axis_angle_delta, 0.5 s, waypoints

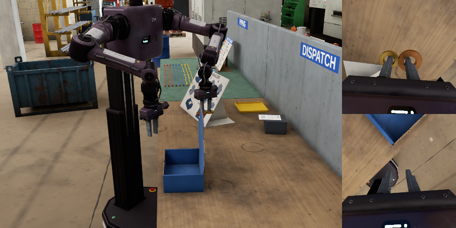R 381 -302 151, 0 0 -100, 0 -100 0, 30. L 417 90 142, 1 1 -100, -52 -85 -1, 28. Base. Camera 1348 -1409 759, -58 74 -34, 80 60 -4

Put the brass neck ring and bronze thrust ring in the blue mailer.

right position: 0.0 0.0 0.0
left position: 0.0 -0.1 0.1; rotation: 0.41 -0.44 0.80 0.1; gripper: 0.0
base: -0.2 -1.4 0.8
